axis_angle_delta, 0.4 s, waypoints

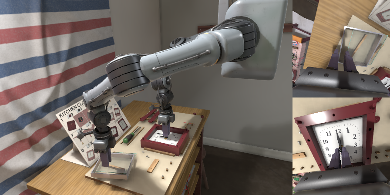R 361 2 72, -1 0 -100, -1 -100 0, 10. L 493 361 116, 0 1 -100, 27 -96 -1, 20. Base. Camera -9 960 697, 41 -83 -37, -90 -42 -6

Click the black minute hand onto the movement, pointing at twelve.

right position: 0.0 -0.1 -0.3; rotation: -0.01 0.04 -1.00 0.5; gripper: 0.0
left position: 0.0 0.0 0.0
base: 0.0 0.0 0.0
